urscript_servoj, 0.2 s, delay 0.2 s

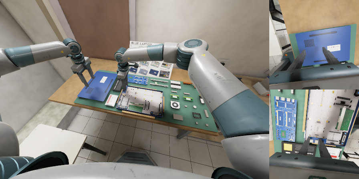R joints 94 -1 -105 77 -83 77 -5, 608 116 74, -1 -1 -100, -99 14 1, 37. L joints 95 58 -98 101 -89 85 -55, 601 385 119, 0 0 -100, 99 -14 0, 76. Torso joints 725. Base. Camera 134 10 596, 65 5 -76, 8 -100 0
servoj([1.6357, -0.0233, -1.8254, 1.3361, -1.4432, 1.3412, -0.0914]) # right
rq_move(181) # right
servoj([1.6583, 1.0061, -1.7172, 1.7548, -1.5478, 1.4899, -0.9657]) # left
rq_move(103) # left
set_torso([0.725])
set_base([0.000, 0.000, 0.0000])

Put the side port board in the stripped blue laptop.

servoj([1.6038, -0.0393, -1.8424, 1.3141, -1.4701, 1.3139, -0.0912]) # right
rq_move(187) # right
set_base([0.000, 0.000, 0.0005])
